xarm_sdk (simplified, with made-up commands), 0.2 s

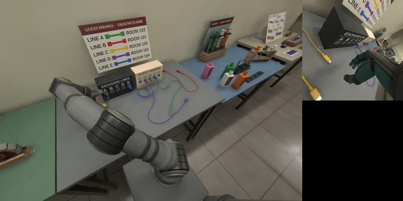R 484 161 108, -9 -4 -100, 41 -91 0, 29, tips 13 19 104, 18 60 105, 3 61 105. Base. Camera 7 121 579, 57 -33 -75, -49 -87 0
arm.set_servo_cartesian([483.6, 160.7, 107.5, 179.9, 5.7, 24.0])
arm.set_gripper_position(307)
arm.move_thumb(12.6, 18.6, 103.9)
arm.move_index(17.7, 59.9, 105.2)
arm.move_middle(3.4, 60.6, 105.1)
base.move(0.0, 0.0, 0.0)

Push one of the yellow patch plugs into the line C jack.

arm.set_servo_cartesian([487.6, 160.3, 102.9, 179.9, 5.7, 24.0])
arm.set_gripper_position(309)
arm.move_thumb(12.6, 18.9, 103.9)
arm.move_index(17.6, 59.8, 105.4)
arm.move_middle(3.5, 60.0, 105.2)
base.move(0.0, 0.1, 0.0)
